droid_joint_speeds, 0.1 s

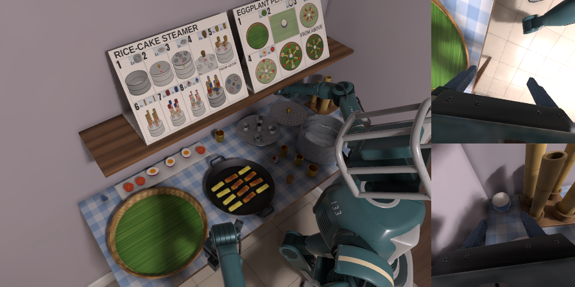R joints 94 73 -118 63 46 -92 -65, 345 -759 68, -40 -76 -51, -89 46 1, 72. L joints 108 64 -98 122 -79 92 -57, 377 257 130, 0 -1 -100, -91 41 -1, 110. Torso joints 262. Base. Camera 259 613 1090, 25 -63 -74, -93 -37 0

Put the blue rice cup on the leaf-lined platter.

[-0.18, 0.02, 0.00, -0.30, 0.04, 0.33, -0.09, 0.35, 0.00, 0.00, 0.00, 0.00, 0.00, 0.00, 0.00, 0.00, 0.000, 0.000, 0.000, 0.00]
